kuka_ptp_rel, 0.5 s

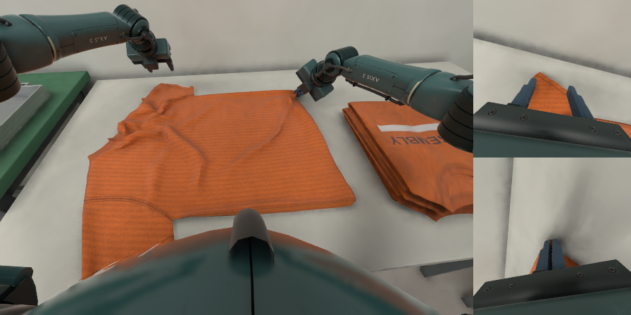R joints 86 24 -98 49 -91 41 -108, 742 -184 820, 60 22 -77, -52 -63 -58, 4. L joints 100 27 -114 50 -94 47 40, 750 296 893, 63 10 -77, 17 -99 2, 61. Torso joints 278. Base. Head 3 50. Camera 106 4 1201, 64 3 -77, 5 -100 0

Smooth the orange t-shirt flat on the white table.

R: GRIP(0.9)
L: PTP_REL {A1 3.81, A2 8.61, A3 -0.59, A4 12.14, A5 0.70, A6 5.09, A7 0.83}
